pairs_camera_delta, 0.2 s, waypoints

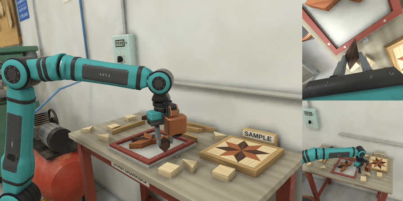R 50 150 909, 7 97 22, 93 -14 33, 37. Camera 1291, -7 -97 -22

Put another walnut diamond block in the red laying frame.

position x=-40 y=-8 z=+53 rotation rx=+0.9 ry=+12.6 rz=+3.0 grip=-10
